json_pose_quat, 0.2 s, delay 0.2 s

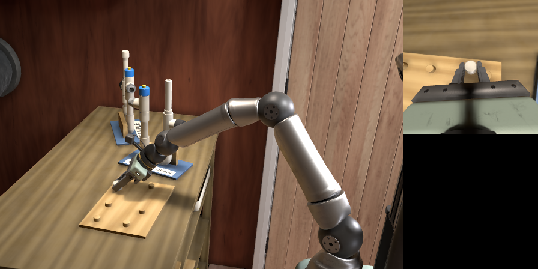R 717 -174 26, 70 7 -71, 10 -99 1, 28. Base. Camera 296 1071 783, 11 -91 -40, -99 -14 4
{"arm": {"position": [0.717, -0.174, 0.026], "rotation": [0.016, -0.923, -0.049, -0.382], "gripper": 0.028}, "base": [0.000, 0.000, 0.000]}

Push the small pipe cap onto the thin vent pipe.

{"arm": {"position": [0.717, -0.175, 0.051], "rotation": [0.017, -0.923, -0.049, -0.382], "gripper": 0.000}}
